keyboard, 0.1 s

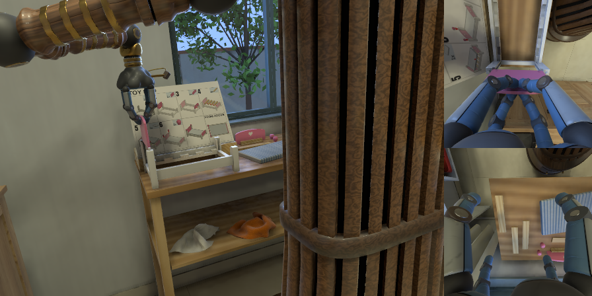R 420 201 1336, 0 100 0, -91 0 42, 195, tips 0 -110 179, 109 0 179, 0 109 179, -109 0 179. L -297 156 1053, 1 100 -1, 93 -1 -37, 8, tips 0 14 178, 12 2 176, -1 -14 177, -14 -2 178. Base. Camera 1144, -2 26 97, 100 8 0

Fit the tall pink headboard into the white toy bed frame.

L> f2 x8
